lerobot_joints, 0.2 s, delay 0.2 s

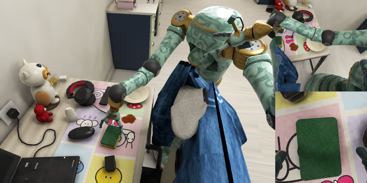R joints 58 -8 -20 55 11 -83 73, 569 -9 71, 36 14 -92, 60 -79 12, 78, tips 0 -45 96, 0 44 97. L joints 76 54 -4 130 -56 93 -64, 256 131 424, 25 -79 -57, -89 -42 20, 83, tips 0 50 96, 0 -49 97. Torso joints 323. Camera 709 401 702, -40 -59 -70, -82 57 -1
{"right_j1.pos": 57.9, "right_j2.pos": -8.0, "right_j3.pos": -20.0, "right_j4.pos": 54.7, "right_j5.pos": 11.0, "right_j6.pos": -83.0, "right_j7.pos": 73.3, "right_grip.pos": 94, "right_thumb_x.pos": 0.0, "right_thumb_y.pos": -44.9, "right_thumb_z.pos": 96.3, "right_index_x.pos": 0.0, "right_index_y.pos": 44.4, "right_index_z.pos": 96.9, "left_j1.pos": 75.8, "left_j2.pos": 54.2, "left_j3.pos": -3.5, "left_j4.pos": 130.4, "left_j5.pos": -56.5, "left_j6.pos": 92.9, "left_j7.pos": -63.6, "left_grip.pos": 100, "left_thumb_x.pos": 0.0, "left_thumb_y.pos": 49.6, "left_thumb_z.pos": 96.4, "left_index_x.pos": 0.0, "left_index_y.pos": -49.3, "left_index_z.pos": 96.7, "t1.pos": 323.4}

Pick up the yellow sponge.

{"right_j1.pos": 57.7, "right_j2.pos": -8.0, "right_j3.pos": -20.0, "right_j4.pos": 53.8, "right_j5.pos": 11.0, "right_j6.pos": -82.1, "right_j7.pos": 73.2, "right_grip.pos": 94, "right_thumb_x.pos": 0.0, "right_thumb_y.pos": -44.3, "right_thumb_z.pos": 96.9, "right_index_x.pos": 0.0, "right_index_y.pos": 44.6, "right_index_z.pos": 97.0, "left_j1.pos": 75.4, "left_j2.pos": 54.2, "left_j3.pos": -3.4, "left_j4.pos": 130.5, "left_j5.pos": -56.6, "left_j6.pos": 92.9, "left_j7.pos": -63.7, "left_grip.pos": 100, "left_thumb_x.pos": 0.0, "left_thumb_y.pos": 49.7, "left_thumb_z.pos": 96.4, "left_index_x.pos": 0.0, "left_index_y.pos": -49.4, "left_index_z.pos": 96.7, "t1.pos": 323.7}
